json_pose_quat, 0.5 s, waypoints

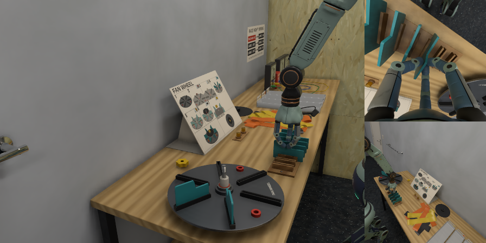R 294 -28 74, 1 0 -100, 17 99 0, 7, tips 0 -13 147, 9 6 147, -9 6 148. Base. Camera 269 1003 529, 36 -87 -34, -93 -37 -6
{"arm": {"position": [0.294, -0.028, 0.074], "rotation": [0.004, 0.085, 0.996, -0.002], "gripper": 0.007, "thumb": [0.000, -0.013, 0.147], "index": [0.009, 0.006, 0.147], "middle": [-0.009, 0.006, 0.148]}, "base": [0.000, 0.000, 0.000]}

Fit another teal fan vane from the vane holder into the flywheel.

{"arm": {"position": [0.294, -0.028, 0.088], "rotation": [0.004, 0.079, 0.997, -0.002], "gripper": 0.026, "thumb": [0.000, 0.015, 0.130], "index": [-0.021, -0.012, 0.122], "middle": [0.022, -0.013, 0.121]}}
